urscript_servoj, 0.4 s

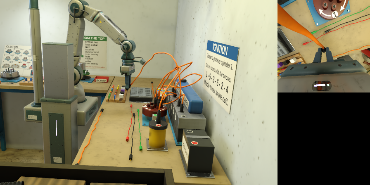R joints 82 2 -19 127 1 50 1, -1 -346 166, -1 -3 -100, -98 20 0, 14. Torso joints 500. Base. Camera -1422 -523 512, 96 8 -26, 9 -99 4
servoj([1.4239, 0.0272, -0.3246, 2.2218, 0.0100, 0.8642, 0.0126])
rq_move(222)
set_torso([0.500])
set_base([0.000, 0.000, 0.0000])

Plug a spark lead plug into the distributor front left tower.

servoj([1.4447, -0.0155, -0.3665, 2.2230, 0.0770, 0.6196, -0.2245])
rq_move(255)
